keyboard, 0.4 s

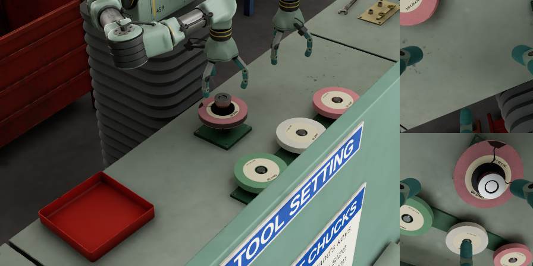R 32 1011 1550, 0 100 0, 63 0 78, 112, tips 0 -66 147, 55 32 147, -55 32 147. L 239 1027 1742, 0 100 0, -63 0 -78, 112, tips 0 66 147, 55 -32 147, -55 -32 147. Base. Camera 1226, -2 61 79, 100 3 0

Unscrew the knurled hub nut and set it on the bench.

R> d6 f10 w28 x24 thumb 0 9 0 index -9 -5 0 middle 6 -3 0 L> a32 w60 x25 thumb 0 -9 0 index -5 2 0 middle 8 5 0
